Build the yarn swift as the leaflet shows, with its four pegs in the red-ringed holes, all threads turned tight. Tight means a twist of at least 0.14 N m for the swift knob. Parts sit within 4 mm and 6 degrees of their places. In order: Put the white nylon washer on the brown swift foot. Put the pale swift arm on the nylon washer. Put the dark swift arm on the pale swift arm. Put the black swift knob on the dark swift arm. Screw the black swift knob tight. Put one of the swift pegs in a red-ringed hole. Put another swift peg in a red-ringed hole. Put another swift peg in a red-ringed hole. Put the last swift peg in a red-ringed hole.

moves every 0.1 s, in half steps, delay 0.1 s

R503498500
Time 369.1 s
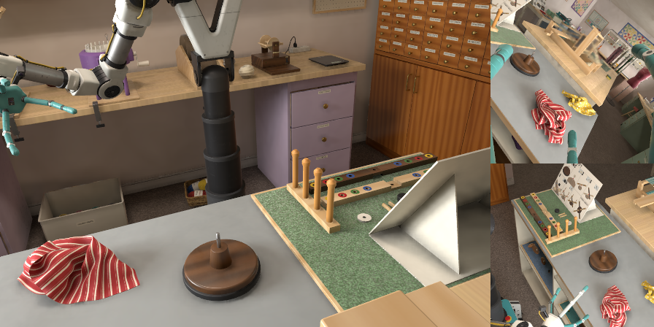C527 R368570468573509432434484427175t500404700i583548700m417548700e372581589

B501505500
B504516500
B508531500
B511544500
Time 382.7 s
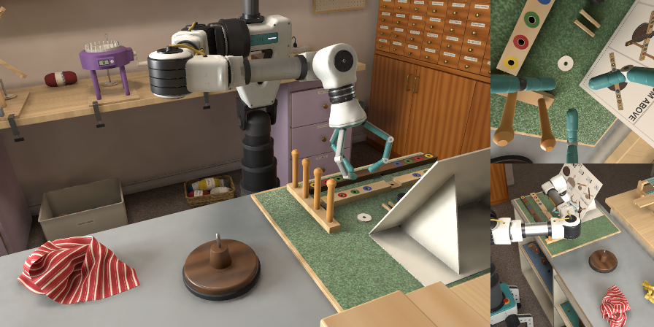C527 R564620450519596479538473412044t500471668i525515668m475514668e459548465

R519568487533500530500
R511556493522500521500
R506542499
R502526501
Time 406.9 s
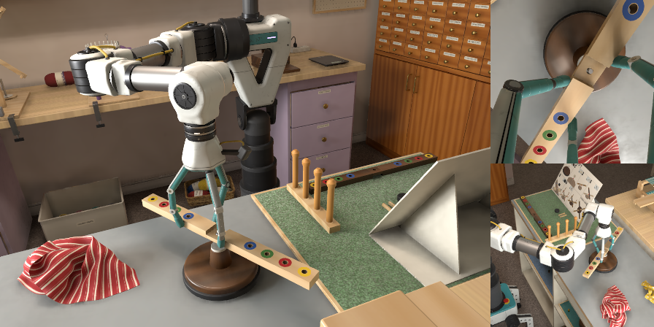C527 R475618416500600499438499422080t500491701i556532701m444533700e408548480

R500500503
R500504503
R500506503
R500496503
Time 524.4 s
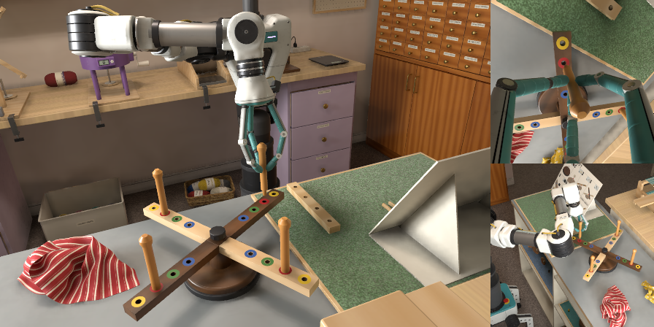C527 R504599442508597479533477409010t500488698i509506698m490506698e410526482

R499508504
R499510504
R502510504
R502510504
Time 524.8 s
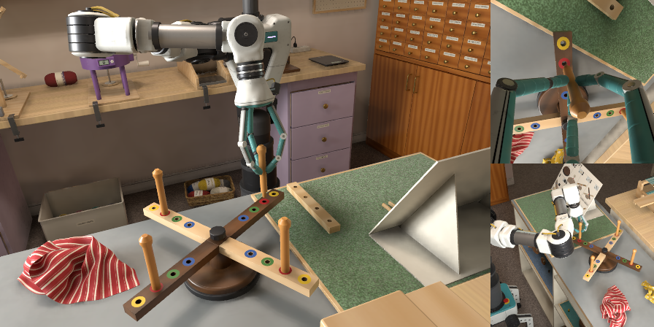C527 R504600442508597479533477409010t500488698i509506698m490506698e410527482

R502510504
R500510503
R500512503
R500512503
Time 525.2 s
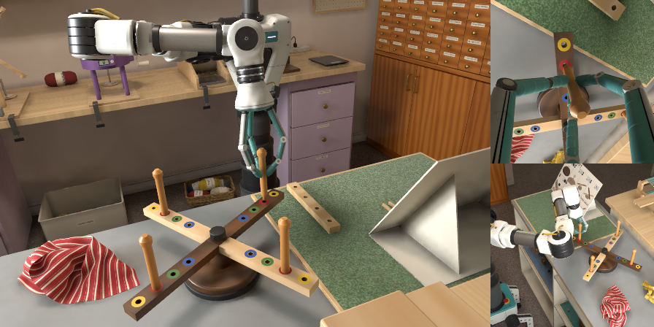C527 R504603442508597479533477409010t500488698i509506698m490506698e410528481

R502512501
R502510501
R502512501
R502512504t500514495i473489488m527487487
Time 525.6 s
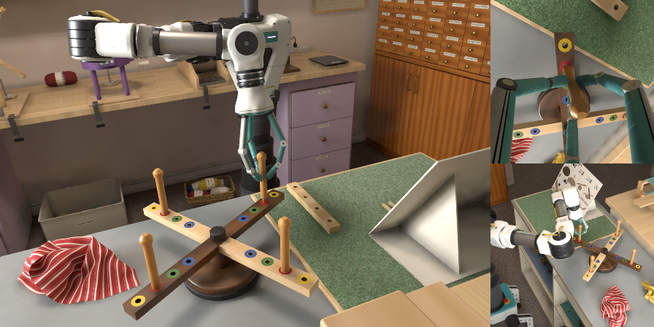C527 R504605442508597479533477409010t500488698i509506698m490506698e410529481

R502512504
R502510504
hold
hold
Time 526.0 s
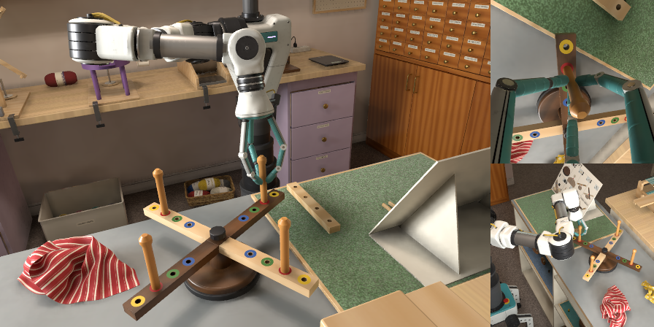C527 R504607442508597479533477409010t500488698i509506698m490506698e410530481

hold
hold
Rt500507498i486494495m514493495
R502496501500502500500t500499500i500500501m500500501
Ri501500500m499500500
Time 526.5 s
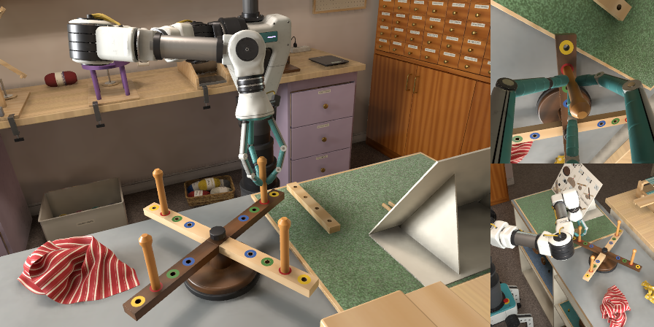C527 R504607442508597479533477409011t500488698i510506698m490506698e410530481

R500490503t500498500i501501500m499501500
R499472507t500498500i501501499m499501499
R498446512499498502500t500498500i502501500m498501500
R498410519t500491500i509505500m492505500e493460515
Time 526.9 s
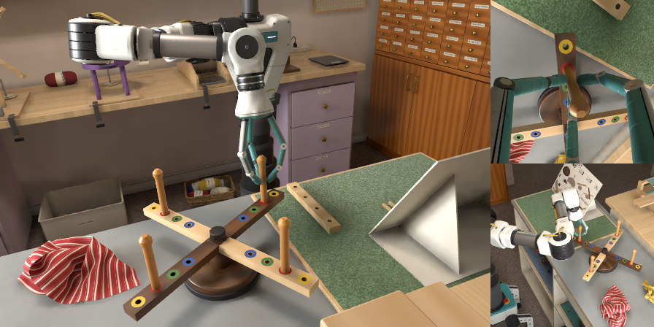C527 R504605442508597479533477408016t500485698i512507698m488508698e410530481

R495380525500502500500t500485501i514508501m487507501
R494364539494516492500t500481501i517510501m483509501
R494364552489532485500t500481501i517509501m483509501
R494382560486538483500t500482500i517509500m483510500
